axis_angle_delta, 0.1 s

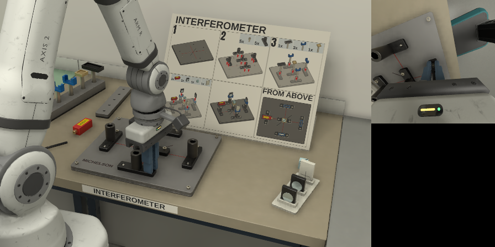R 371 -131 36, 0 0 -100, -95 31 0, 8. Base. Camera -489 -426 670, 84 21 -50, 25 -97 1

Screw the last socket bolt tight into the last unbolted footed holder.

position: 0.0 0.0 0.0; rotation: 0.00 0.00 -1.00 31.9; gripper: 0.0
